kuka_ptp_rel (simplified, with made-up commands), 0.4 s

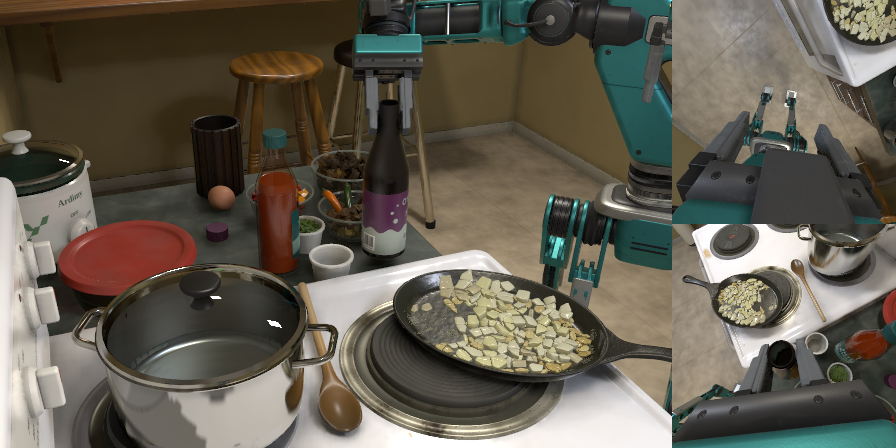R joints 2 81 19 116 -89 73 -1, 446 -377 202, 58 27 -77, 43 -90 0, 34. L joints 112 14 -79 99 -66 102 -90, 347 -7 262, 0 0 -100, 0 -100 0, 94. Torso joints 229. Camera 1327 -65 544, -81 -36 -47, -41 91 0

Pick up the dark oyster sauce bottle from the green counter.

R: PTP_REL {A1 -0.87, A2 -1.24, A3 0.13, A4 0.33, A5 -1.25, A6 -0.16, A7 -0.25}
R: GRIP(0.2)
